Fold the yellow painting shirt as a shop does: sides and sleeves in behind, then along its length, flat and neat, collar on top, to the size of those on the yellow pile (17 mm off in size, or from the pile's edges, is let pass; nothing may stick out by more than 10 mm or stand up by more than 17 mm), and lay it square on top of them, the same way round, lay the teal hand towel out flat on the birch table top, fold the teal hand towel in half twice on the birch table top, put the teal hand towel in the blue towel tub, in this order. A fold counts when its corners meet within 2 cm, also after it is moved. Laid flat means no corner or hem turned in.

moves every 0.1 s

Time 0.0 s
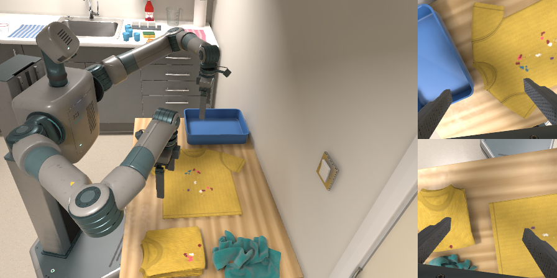C537 R477701446500600500515500599128e445647369 L509688551500600500485500401128e468634625

R499499500500500500497 L499499500500500500497
R500501500500502500500 L497501500500498500500
R501504501500504500496 L495505500500494500496
R501507501500507500500 L493510500500490500500
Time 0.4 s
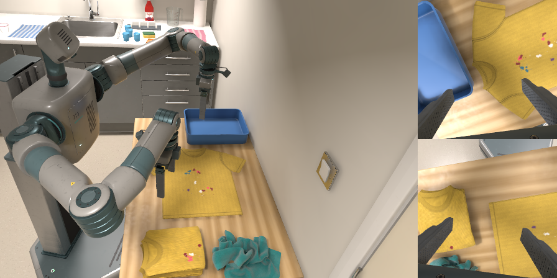C537 R477702446500600500518500598121e445647369 L508689551500600500489500401121e468635625

R502509502500508500495 L492512500500487500495
R503511502500510500500 L490514500500486500500
R503512502500511500495 L489515500500484500495
R503513502500512500500 L489517500500483500500
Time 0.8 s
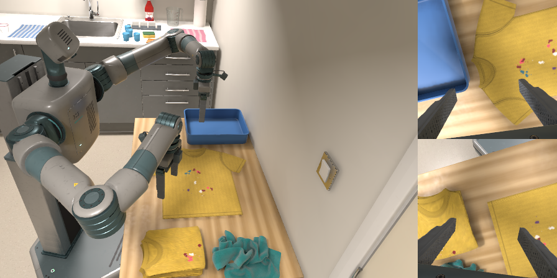C537 R479706447499600500530500595111e446649369 L505694551500600500507500400111e468636627

R503514503500513499494 L488518500500482500494
R504515503500513499500 L487520500500481500500
R504515503500514499494 L487520500500480500494e498505504
R505516503500514500500 L487521501500479500500
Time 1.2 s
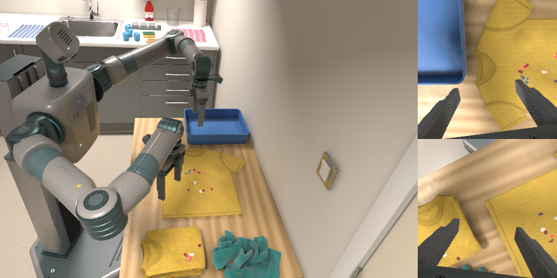C537 R481712448500600500545500589099e447652370 L502702552500600500530500404099e467639629

R504516503500515500494 L486521501500478500494
R505517504500515500500 L485522501500478500500
R505517504500516499494 L485523500500477500494
R505518504500516500500 L485524500500477500500
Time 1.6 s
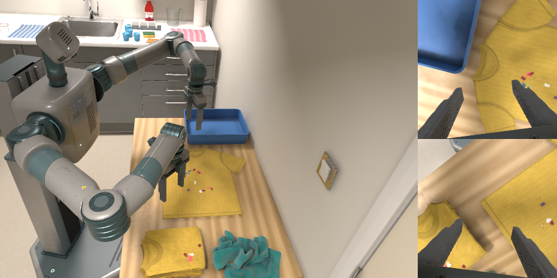C537 R483718449500600500561500579087e449655372 L497710552500600500554500416087e466641631

R505518503500516500493 L485523500500477500493
R505518503500516500500e504507504 L485523500500477500500
R505518503500517499494 L485524501500476500494e498508505
R505518503500517499500 L485524500500476500500e499508504
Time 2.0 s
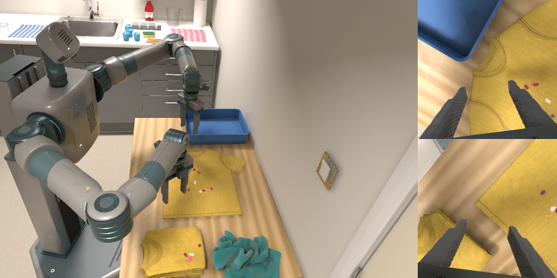C537 R485724450500600499576501566074e450657373 L492719553500600500576500435074e465645632

R505517503500516499494 L485523500500477500494e499507504
R505518504501516500500 L485523500500477500500
R506518503501516500494 L485523501500477500494
R505517503500515500500 L486522500500478500500
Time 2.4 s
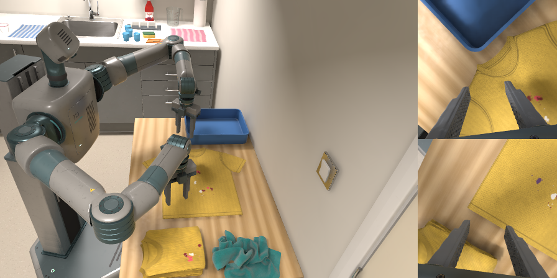C537 R487731451500600500587500550062e451661374 L487727553500600500591500458062e465648633

R505516503500515499495 L486521500500479500495
R504515503500514499500 L487521500500479500500
R504515503500514500495 L487520500500480500495
R504515503500513500500 L487519500500481500500
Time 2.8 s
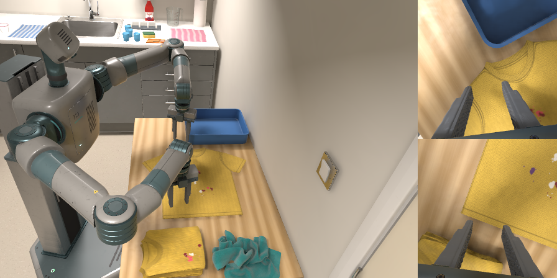C537 R489737453500600500594500534052e452664376 L483735553500600501598500482052e465652634

R504514503500513500496 L488518500500482499496
R503512502500512499500 L489517500500483499500e501508500
R503511502500511499497 L490515500500484500497e501507500
R503510502500509500500 L491513500500486500500e501507500
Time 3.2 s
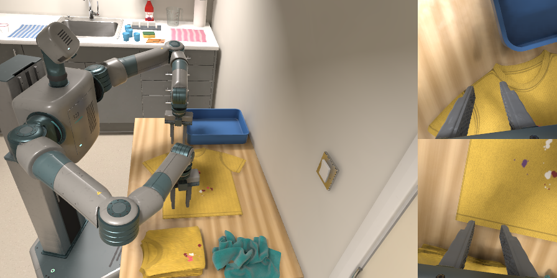C537 R490741454500600500598500520045e453667377 L480741553500600501600500503045e465655635

R503510502500508500500 L491512500500488500500e501507500
R502507501500506500500 L493509500500491500500
hold
hold
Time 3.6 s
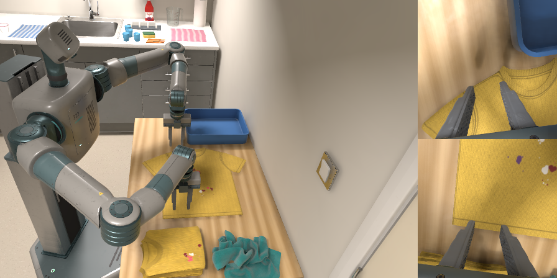C537 R491744454500600499599500514045e454669378 L478744554500600500599500513045e465657635

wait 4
R498498499
L499498499
hold
hold
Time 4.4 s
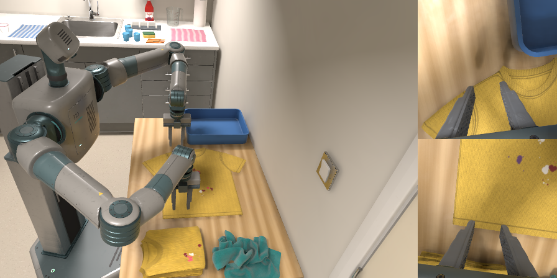C537 R491743454500600499599500514045e454669378 L478743553500600500599500513045e465657635

hold
R499502499 L499502499
R499506499 L499506498
R500510499 L499510497
R500512498 L500511496
